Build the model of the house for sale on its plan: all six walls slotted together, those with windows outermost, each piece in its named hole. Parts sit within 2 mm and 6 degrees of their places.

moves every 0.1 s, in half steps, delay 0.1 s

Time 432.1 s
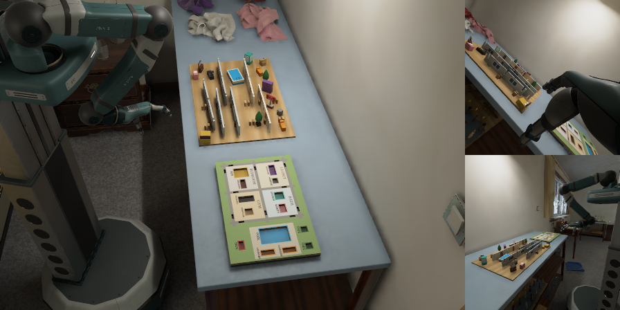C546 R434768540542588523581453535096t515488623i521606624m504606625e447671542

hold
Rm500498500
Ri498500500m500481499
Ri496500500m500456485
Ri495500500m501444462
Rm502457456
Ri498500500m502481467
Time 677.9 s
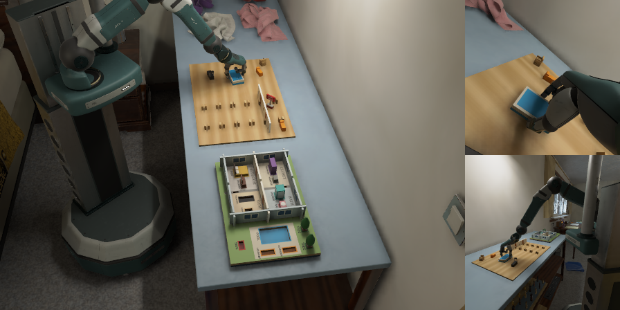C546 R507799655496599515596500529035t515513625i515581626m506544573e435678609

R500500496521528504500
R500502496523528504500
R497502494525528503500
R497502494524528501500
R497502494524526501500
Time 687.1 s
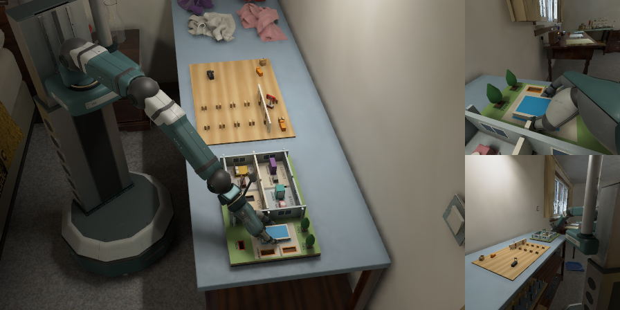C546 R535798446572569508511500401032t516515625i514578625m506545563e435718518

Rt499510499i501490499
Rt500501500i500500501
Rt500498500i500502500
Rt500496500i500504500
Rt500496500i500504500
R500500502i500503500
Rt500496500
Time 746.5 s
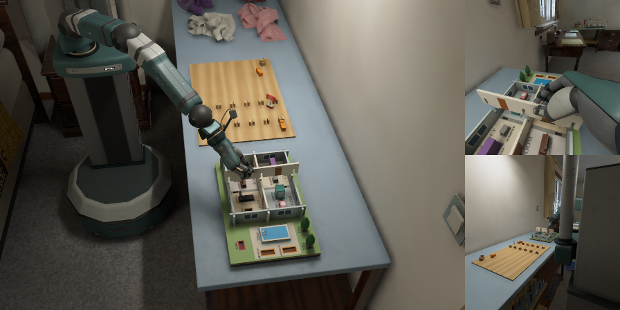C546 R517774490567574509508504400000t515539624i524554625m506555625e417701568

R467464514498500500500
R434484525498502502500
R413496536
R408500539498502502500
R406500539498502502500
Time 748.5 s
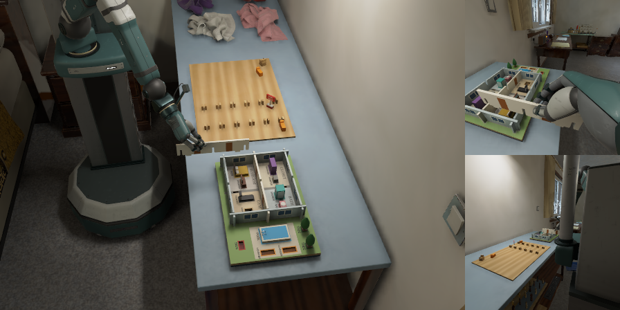C546 R479768517564576506509500400000t515539624i524554625m506555625e400661580

B500500565
B500500573
R500500502 B500500578
B500500580
B500500581
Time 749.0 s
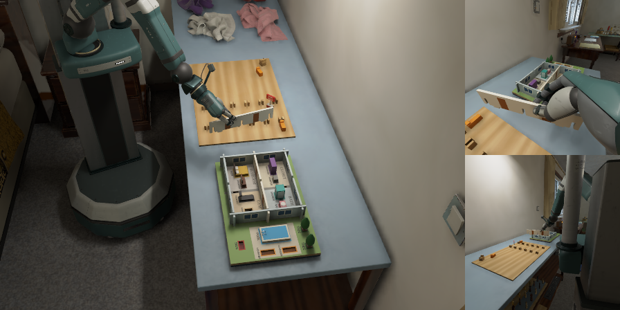C546 R505769552561576522533500406000t515539624i524554625m506555625e412661592

R500498500 B500500579
B500500575
B500500567
B500500559
B500500548
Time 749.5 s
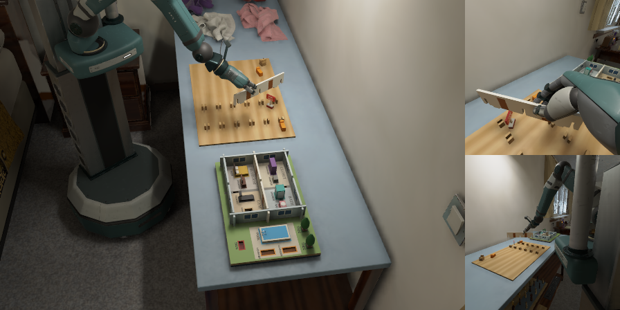C546 R522768595553576537557500418000t515539624i524554625m506555625e422661610

R500500498 B500500536
B500500523
R500500498
R498500498
hold
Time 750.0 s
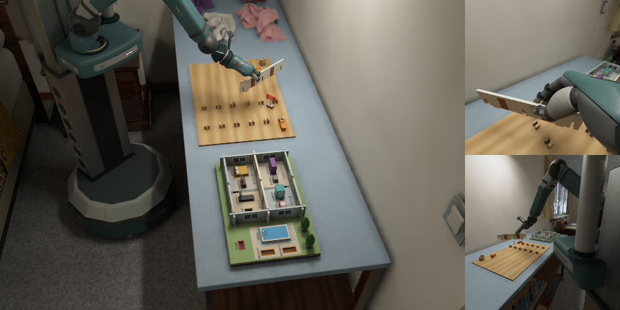C546 R526768611549576542564500423000t515539624i524554625m506555625e425661618

hold
R500498500
Rt504525489i497489495
hold
hold
R497500474500504500500
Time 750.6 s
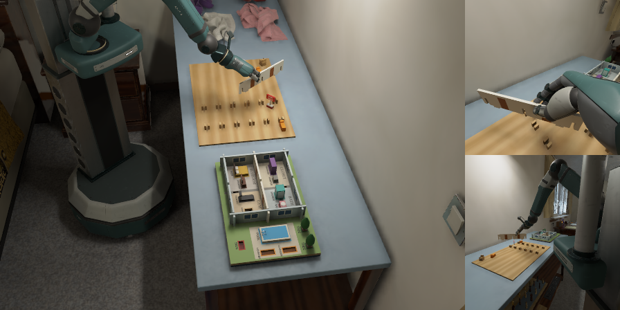C546 R526768610550576541564500423000t515539624i523554625m506555625e425661618

R496500446500510500500
R493500416500514500500
R493500400500518500500
R491500388500520500500
R491498384500520500500
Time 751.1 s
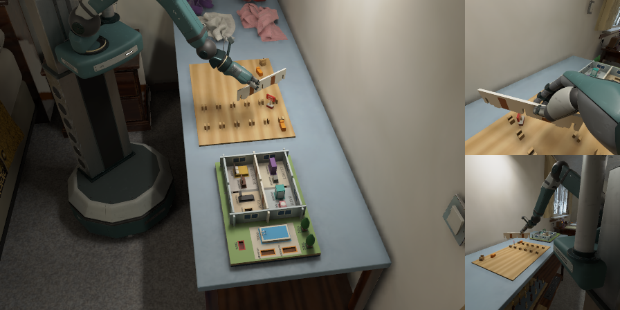C546 R525768596553576537557500418000t515539624i523554625m506555625e425662613

R491498382500520500500
R491500382498518500500
R491500382498518500500
R491498382500518500500
R489500383500518500500
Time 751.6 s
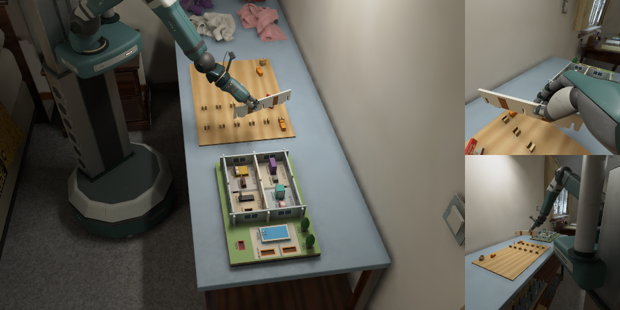C546 R523768566558577527543500410000t515539624i523554625m506555625e424665601

R489500383500518500500
R491500382498516500500
R491498382498516500500
R491500384500516500500
R489500383500516500500
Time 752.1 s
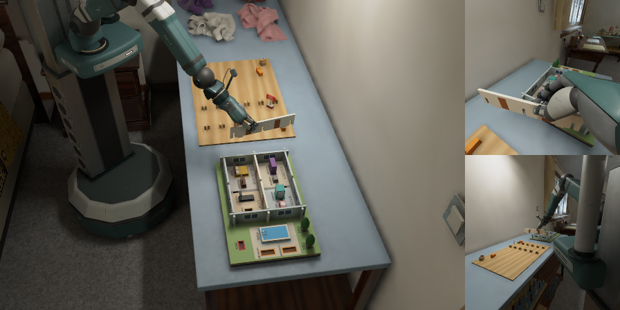C546 R521768540561577519530500405000t515539624i523554625m506555625e423671590

R489502383500514500500t503525489
R489504383498514500500
R491506382498514498500
R491512386500514498500
R491524402500512498500
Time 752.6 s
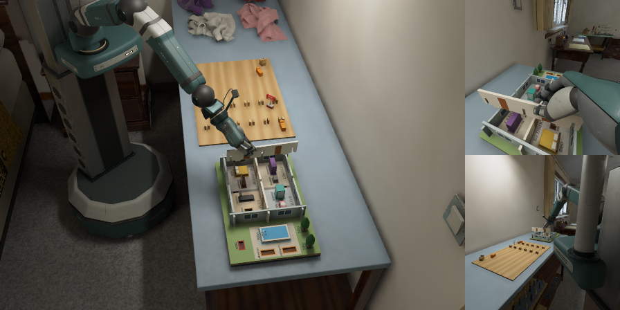C546 R519769507563577510516500401000t514539624i523554625m506555625e422683578

R491534421500508500500
R493526453498504500500
hold
R498500496
hold
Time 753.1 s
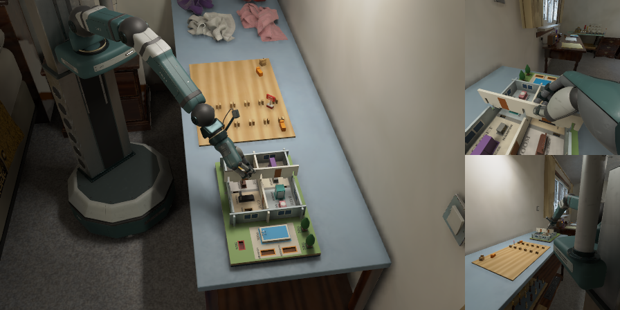C546 R518775491563577506510500400000t514539624i523554625m506555625e423696571

hold
R500506500500500498500
R500512500498500498500
R500520500498500498500
R500524500
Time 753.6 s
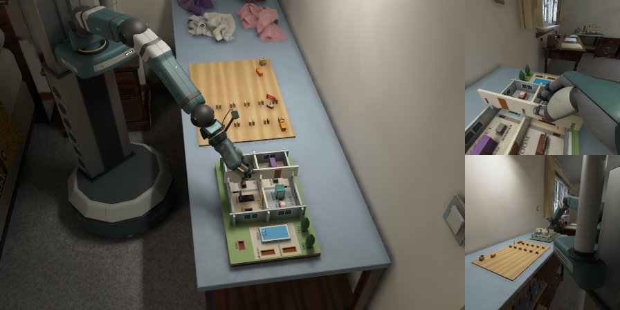C546 R517776491564577505510499400000t514539624i523554625m506555625e423697571

R500528500
R500528500
R500524500
R498524502
R500522500
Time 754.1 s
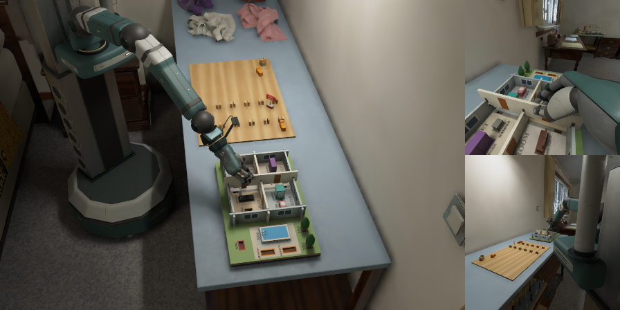C546 R518783490564577505510498400000t514539624i523554625m506555625e423702570

R500520500
R500518500
R500514500
R500510500
R500510500t503525489i498490496
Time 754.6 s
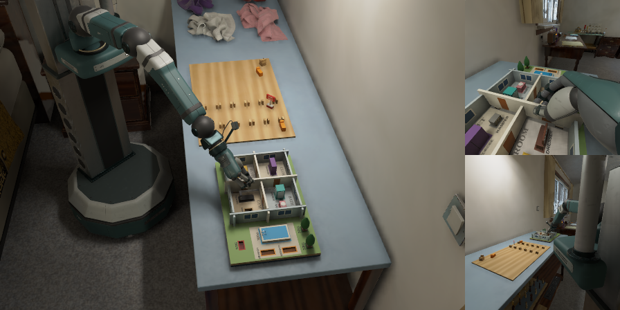C546 R518788491564577505510499400000t514539624i523554625m506555625e424706570

R498510500
R498510500500502498500
hold
hold
hold
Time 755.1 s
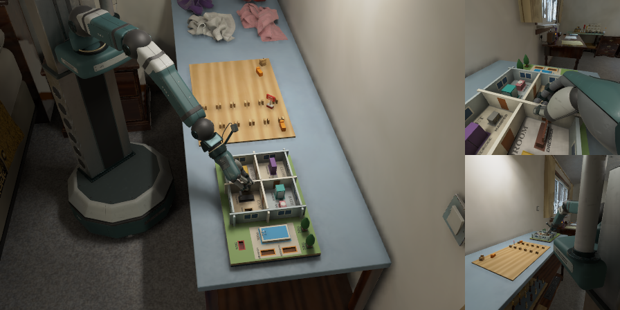C546 R517790491565576505509498400000t514539624i523554625m506555625e424707569

Rt501513495i499495498m500494497
Rt501500500i500499500m500499500
Rt500498500i500502500m500502500
Rt500496500i500504500m500504500
Ri500504500m500504500
Ri500503500
Rt500498500m500501500
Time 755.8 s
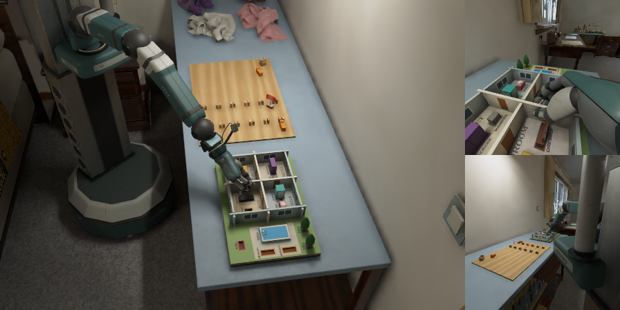C546 R517790491565576505509498400009t514535624i524559625m506559625e424707569

Ri500501500
Rt501499500
Rm500501500
R500490500
R500474500
R500454500
R500438500
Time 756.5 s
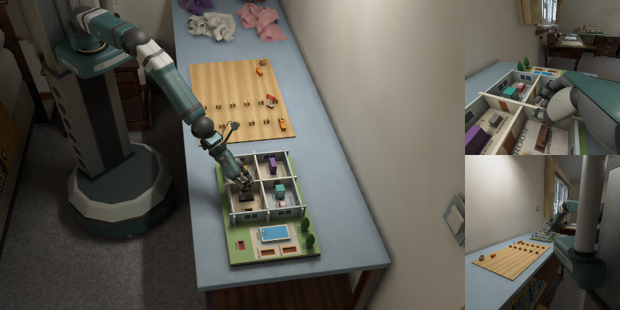C546 R517787491565576505509498400012t515534624i524560625m506560625e424705570

R500444500
R500470500
hold
hold
hold
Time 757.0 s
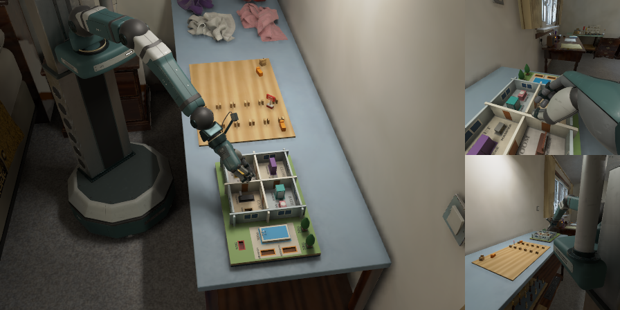C546 R517778490565576505509498400012t515534624i524560625m506560625e423698571

hold
Ri500501500
R500500500t500495501i500507502m500497498
Rt500481503i499522503m499486486
Rt500466501i496535501m499481466
Rt500462498i492537497m500487457
Rt500470496i493525495m501497465
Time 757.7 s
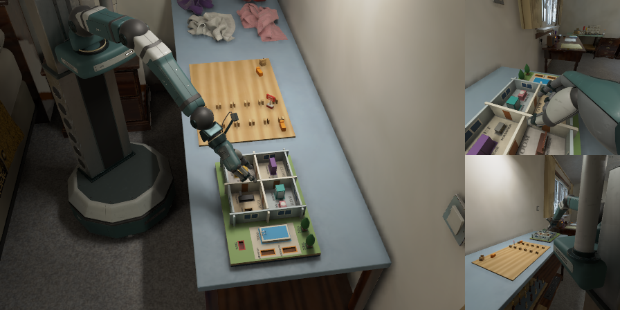C546 R517778491565576505509498400040t515511627i522587628m505543601e423698571

hold
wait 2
Rm500500499
hold
R502500514500498502500t500509502i499484502
R505500546498492504500t500512502i499482502
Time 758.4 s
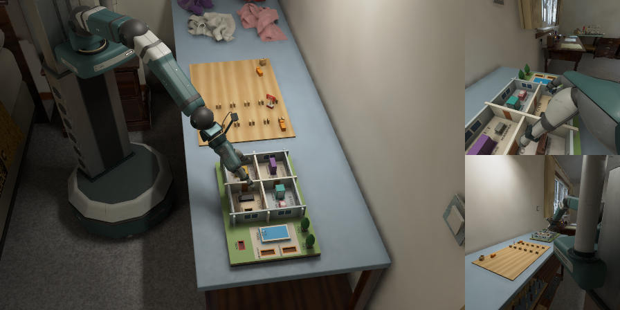C546 R517778491565576505509498400072t515487623i516605624m506544574e423698571

R509498578497486506500t500513501i499484501
R513496599495482507500t500511500i500489500
R514496609493478509500t500509500i500489500
R515498615493474511500t500511500i500488500
R515498615491474513500t500511500i500488500
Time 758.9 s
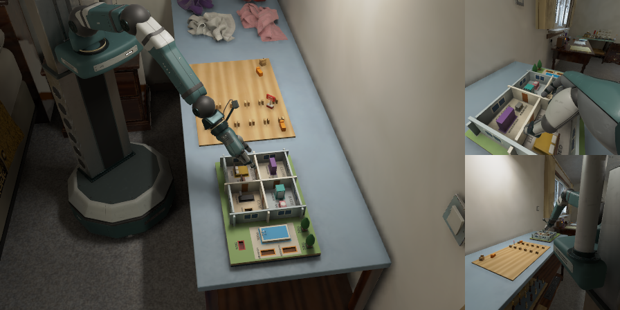C546 R519778510560579510522496402044t515504625i515582626m506544574e424687578

R515498615491472513500t500509500i500494500
R517498615489470513500t500509500i500495500
R517498617489470513500t500509500i500497500
R517498617489468513500t500501499i500495499
R517498617487468513500t501512497i502484496m500500498
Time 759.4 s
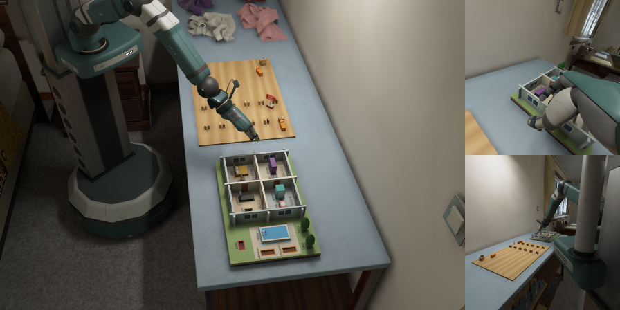C546 R522778538547587515546491411024t515519625i515571626m506543574e426677589

R517500617487466513500t500502500i500497500m500500501
R517498615487466513500t501513498i501491498m500500499
R515498613487466513500t500499501i499508502m500500501
R515498611485466512500
R515500611485464512500
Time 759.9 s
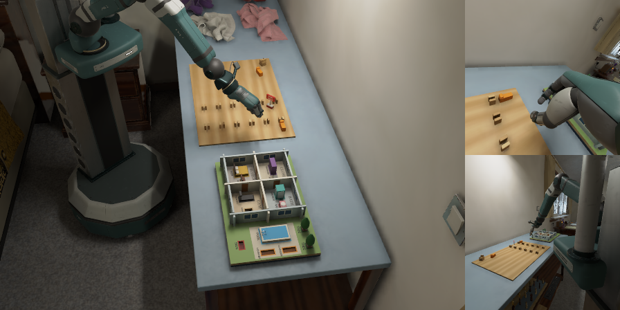C546 R526778567532593516570488430009t516529623i516562624m506543573e428671601

R514500609485466510500
R514498607487466510500
R514498607487466510500
R514498607485464510500
R514498609485464508500
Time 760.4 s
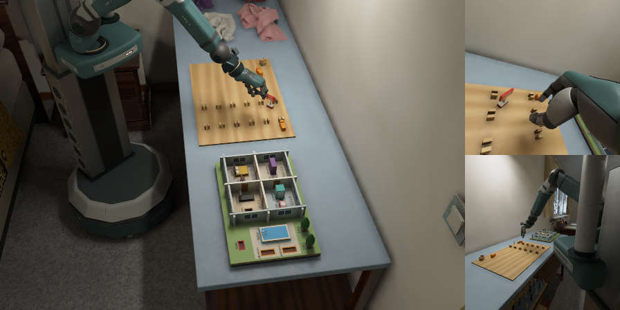C546 R529778593519598512589488456017t515524624i515569626m506543574e430669612

R514498607487466508500
R512500607487466506500
R510500610487464506500
R511500614487464506500
R513498613487464506500
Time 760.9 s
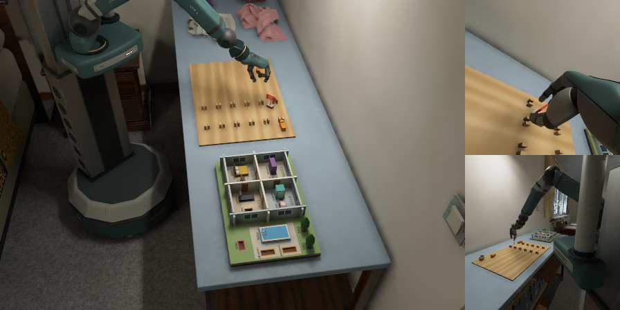C546 R531778620510599503599490488017t515524624i515569626m506543574e432669623

R511500614487464506500
R511500615486464504500
R511502617488466501500
R509506618488466501500
R509510618488468503500
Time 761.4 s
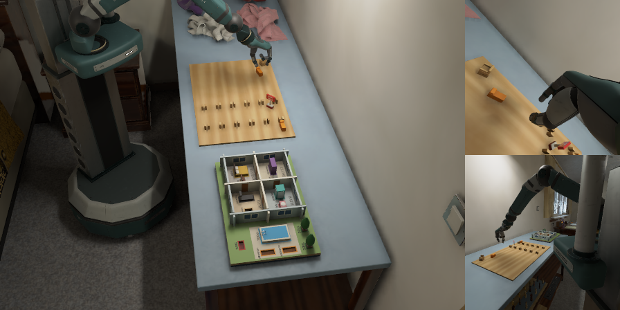C546 R535778648507600493598495520017t515524624i515569626m506543574e434672636

R509514618490468501500
R509522616492470501500
R508536604492474501500
R507556578496482500500
R502562550498490498500
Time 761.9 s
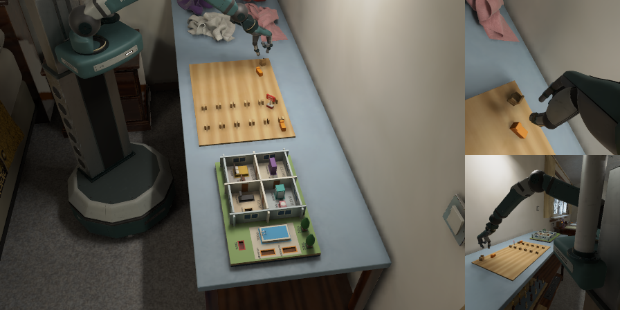C546 R537783676508599485589500546017t515524624i515569626m506543574e438682648

R501538524500496498500
R499510508
hold
R498500500500500500500
R500506500
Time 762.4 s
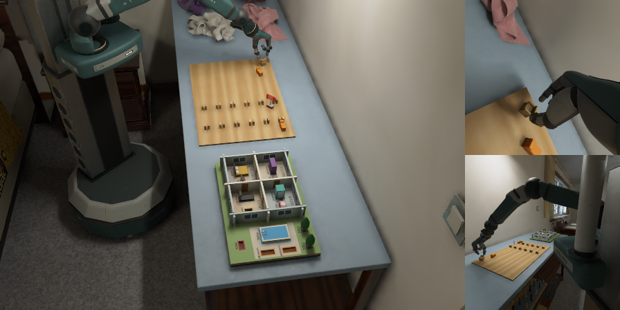C546 R538791683509598485587500550017t515524624i515569626m506543574e440689652

R500522500
R500532500500498500500
R500532500
R500522500
R500512498
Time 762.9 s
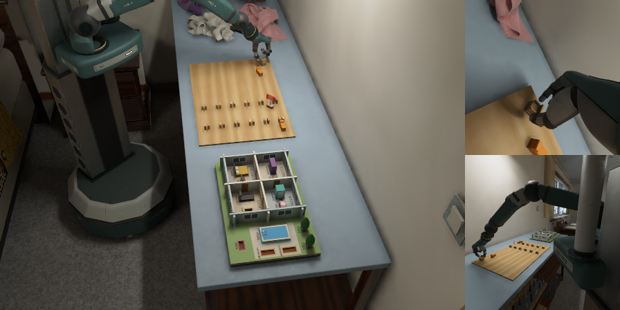C546 R538796683509598484586500551017t515524624i515569626m506543574e441693652

R500504498500500500500
hold
hold
Rt500505500i500495500
hold
Rt500505500i500494500
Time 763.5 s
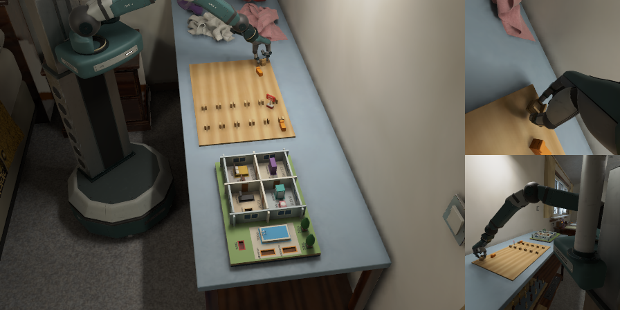C546 R538798683509598484586500551016t515525624i515569626m506543574e442694652

Rt500504500i500494500
Rt500501500i500498499
Rm500500499
R498500500498496498500t500500499
R498502502491486493500
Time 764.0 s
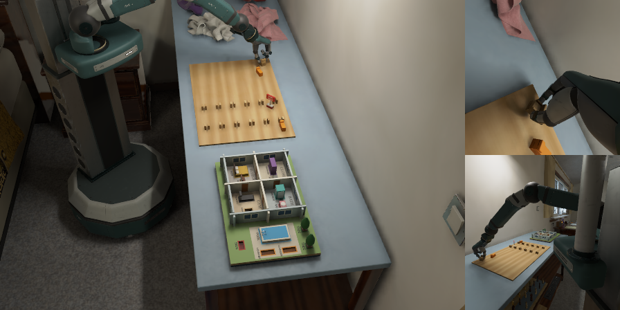C546 R538798683509598484586500551011t515528625i515564625m506543574e442694652

R496502502487478489500m500500499
R496502502483474488500
R496502502482474486500
R496502502484474484500t500502500
R494504501484476484500
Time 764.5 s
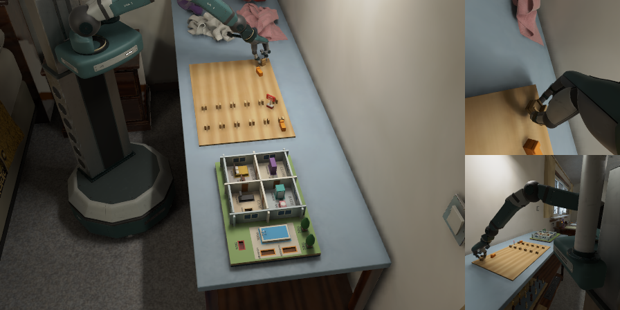C546 R538798683521595476576500565012t515527624i515564625m506544573e441693653

R494502501484476484500
R496502500484476482500t500501500
R496504500484478480500
R496504500488482483500
R496502500493490491500
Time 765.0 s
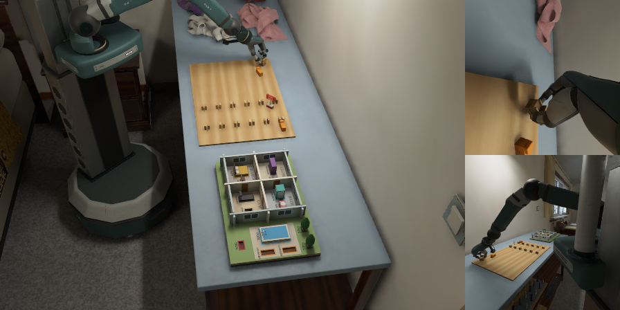C546 R538798683541586469560500580012t515527624i515564625m506544573e440691654

hold
hold
hold
R500496500t500505499i500496499m500500499
R500474498t501509498i501492498m500500497
R500446496t501511497i501491498
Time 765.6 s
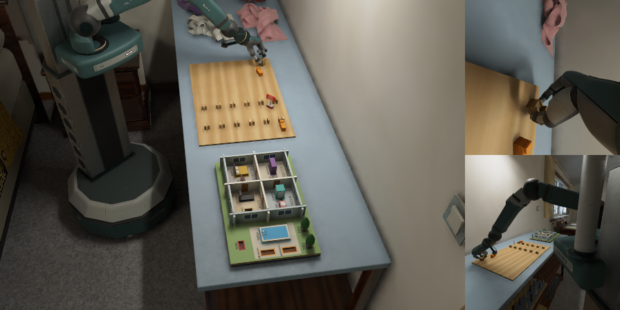C546 R537798683546583468557500582011t515528624i515564625m506544573e440691654

R499416488500502500500m500500497
R495404474500504500500m500500497
R488414447500508500500i501491498m500500497
R481436420502514502500m500500497
R476466398502518502500
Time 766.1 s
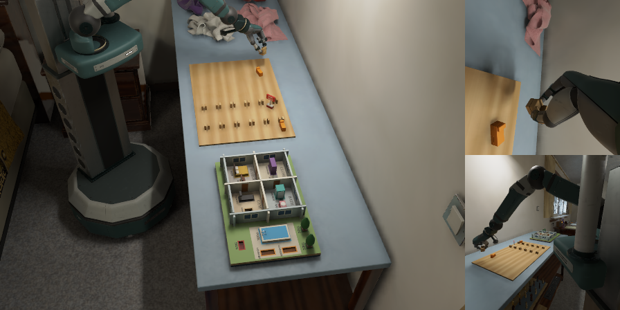C546 R536780678546583467559500581009t516530624i515564625m506544568e434676650

R478488398502518502500m500500497
R486500431
R495500470
Ri502490497m500501498
R502500496
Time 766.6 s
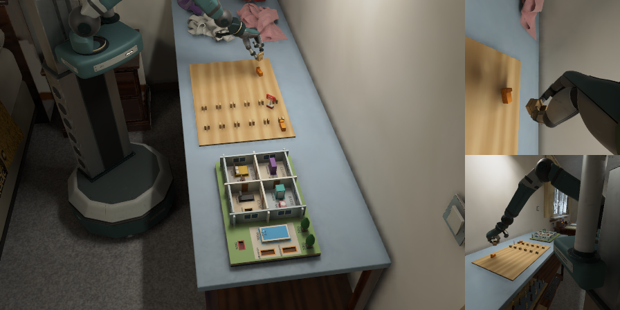C546 R531775659541583463568499574009t516530624i515564626m506544564e431668642

R502500496500500500500
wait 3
R500500498
hold
hold
R500500500
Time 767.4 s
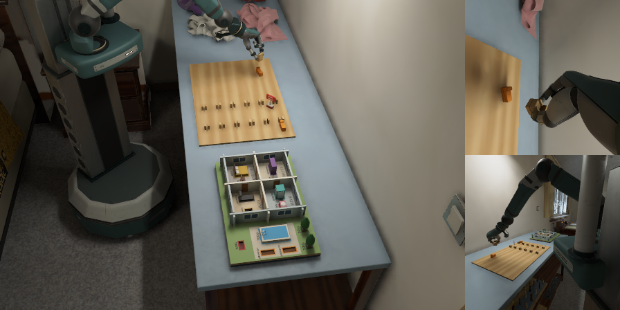C546 R532775659541583463568499574010t516529624i516563625m506545563e431668642

B500500497
B500500488
B500500475
R500500496 B500500461
B500500449
B500500439
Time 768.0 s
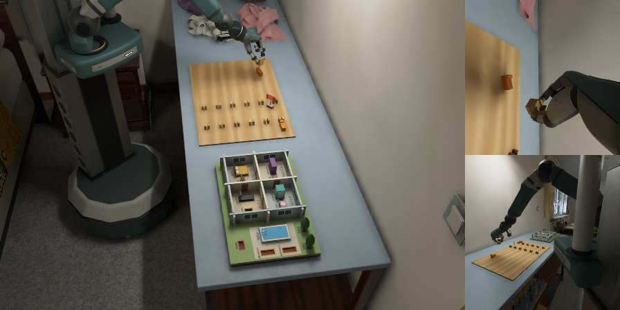C546 R533775648539583461572499569010t516529624i516563625m506545563e431668637

R500498498 B500500431
B500500425
R500500498 B500500420
R500500498 B500500419
R500500498500500500500 B500500419
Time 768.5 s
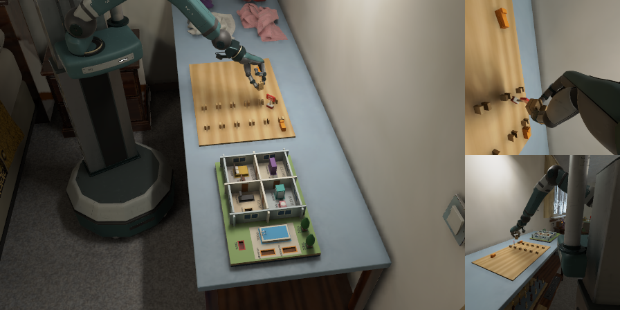C546 R529775603528583452587499550010t516529624i516563625m506545563e428668618

B500500423
B500500428
B500500437
R500500502 B500500446
B500500458
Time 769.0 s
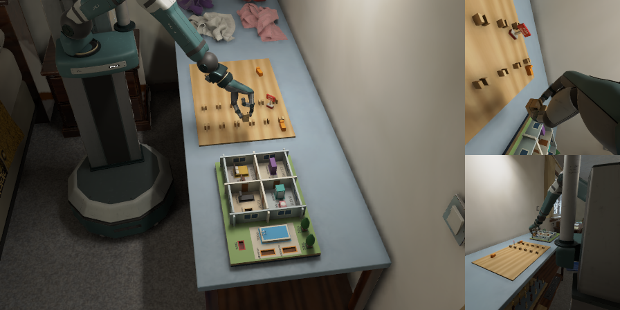C546 R514775558514583447597499525010t516529624i516563625m506545563e420668599

R500498502 B500500470
R500498502 B500500484
R500498504 B503500495
R500500502 B510500500
B522500501
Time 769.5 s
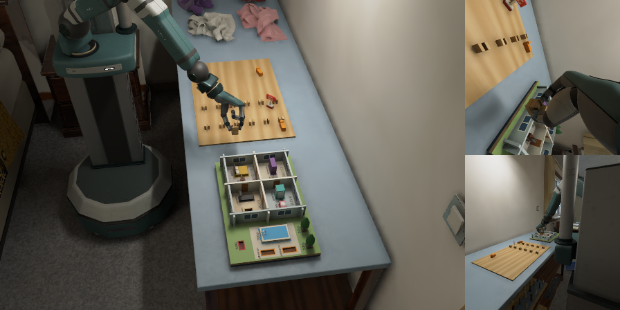C546 R505775543509583446599499516010t516529624i516563625m506545563e416668593

B534500500
B545500500
B554500500
B561500501
B566500501
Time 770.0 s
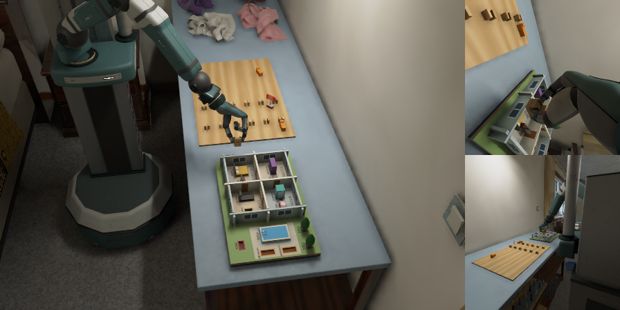C546 R508775525509583445599499516010t516529624i516563625m506545563e419668575

B570500500
B571500500
B569500500
B566500500
B560500500
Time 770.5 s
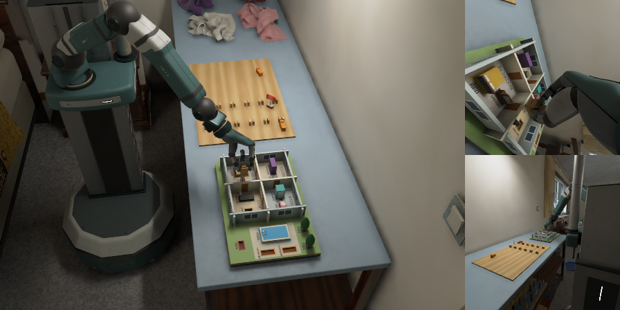C546 R513776491509583446599499516010t516529624i516563625m506545563e424668540

B552500500
B543500500
B533500500
B521500500
B509500500
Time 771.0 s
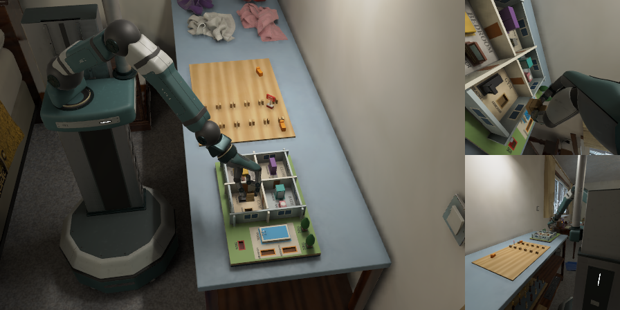C546 R517776466509583446599499516010t516529624i516563625m506545563e428668515

hold
hold
hold
hold
hold
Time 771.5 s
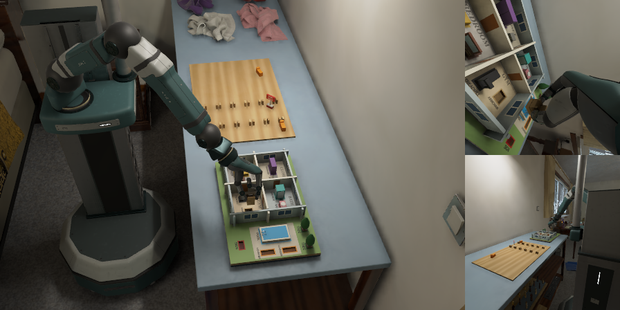C546 R517775464509583446599499516010t516529624i516563625m506545563e428668513

hold
R498504516502500500500
R495514529502498498500
R495540531502498498500
R498564520
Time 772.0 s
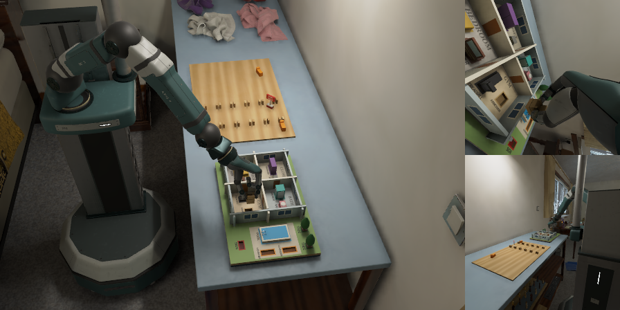C546 R517777466510584446599499516010t516529624i516563625m506545563e428668514

R499578508
R500570502
R498544502
hold
hold
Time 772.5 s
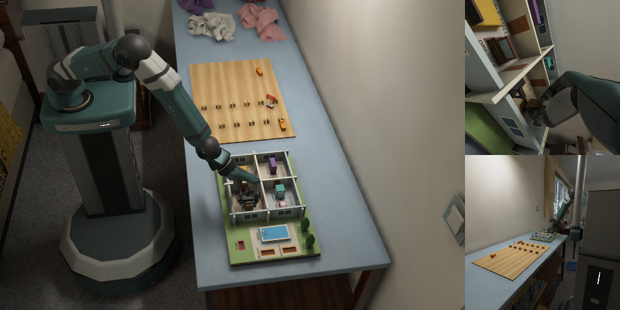C546 R517792469511584447599498517010t516529624i516563625m506545563e434677512

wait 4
R500498502
hold
hold
R500500500500500500500
hold
R500504500
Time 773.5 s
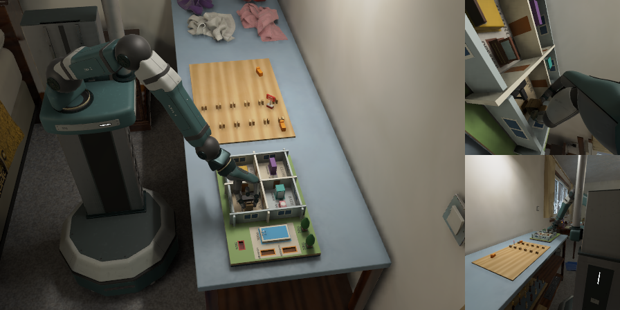C546 R517792469511584447599498517010t516529624i516563625m506545563e434677512

R498510498
R498514498
R500514498
R500512500
R500510500
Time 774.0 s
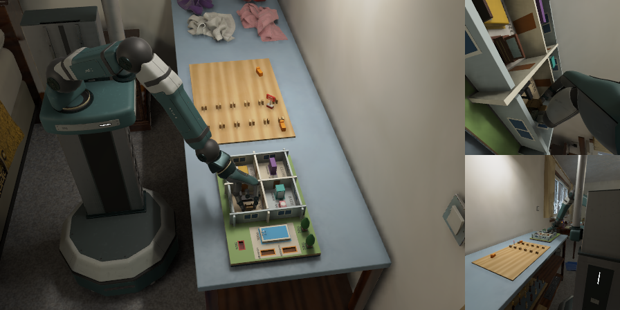C546 R517795469511584447599498517010t516529624i516563625m506545563e435679512

R498510500
R500510500
R500508500
hold
R498502500
